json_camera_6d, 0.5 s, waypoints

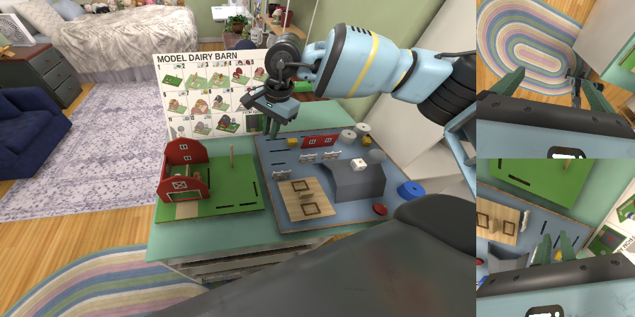R 94 -75 509, 0 64 77, -68 -57 47, 18. L -464 124 250, 0 64 77, 95 -24 20, 110. Base. Head -18 50. Camera 478, 0 -64 -77
{"right": {"position": [0.094, -0.075, 0.509], "rotation": [-0.736, 0.520, -0.433, -0.677, -0.566, 0.470], "gripper": 0.018}, "left": {"position": [-0.464, 0.124, 0.250], "rotation": [-0.309, -0.729, 0.611, 0.951, -0.239, 0.197], "gripper": 0.110}, "base": [0.000, 0.000, 0.000], "head": [-0.314, 0.872]}

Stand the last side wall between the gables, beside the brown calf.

{"right": {"position": [0.284, -0.097, 0.575], "rotation": [-0.986, 0.125, -0.106, -0.164, -0.754, 0.636], "gripper": 0.018}, "left": {"position": [-0.464, 0.125, 0.251], "rotation": [-0.309, -0.727, 0.613, 0.951, -0.238, 0.198], "gripper": 0.110}, "base": [0.000, 0.000, 0.000], "head": [-0.314, 0.872]}
